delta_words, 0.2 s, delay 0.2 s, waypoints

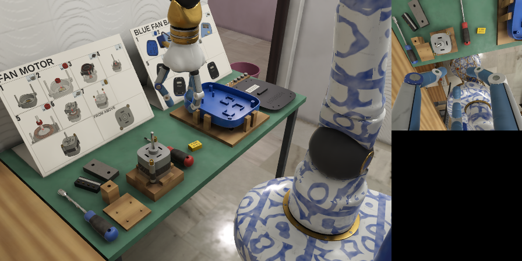R -22 419 703, -1 100 1, 99 1 12, 44, tips 0 -31 147, 26 15 147, -26 15 147. Base. Camera 682, 1 58 81, 100 -1 0

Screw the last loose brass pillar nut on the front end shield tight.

R right 13 up 10 near 7 cw 1 tipright 1 open 1t500500500i501500500m500500500 B500500500
